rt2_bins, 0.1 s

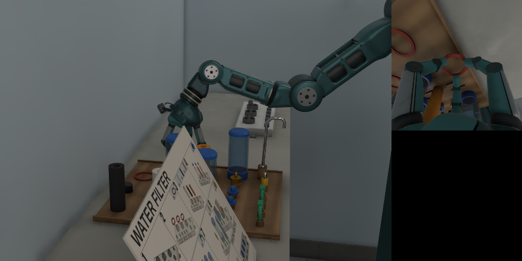R 226 563 48, 0 0 -100, 7 -100 0, 41, tips 0 -31 152, 22 13 152, -26 15 152. Base. Camera -1048 910 554, 91 -27 -31, -28 -96 1

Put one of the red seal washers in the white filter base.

0 144 114 131 128 128 118 209 128 128 128 128 128 128 128 128 128 128 128 128
